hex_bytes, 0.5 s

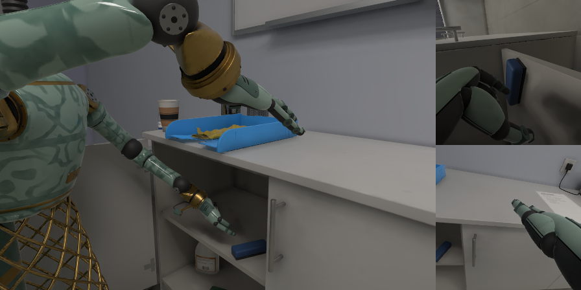R 30 75 384, -10 84 54, 97 -3 24, 24, tips 47 87 63, 23 120 81, 4 127 88. L 26 455 816, 63 71 31, -44 0 90, 41, tips 13 -3 105, 13 -76 106, 5 -37 62. Camera 508, 0 22 98, 100 1 0

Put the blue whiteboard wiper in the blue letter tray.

8087FE800800800800B268008008008008008008008008007616788248008008007E2800800800800800800800800800
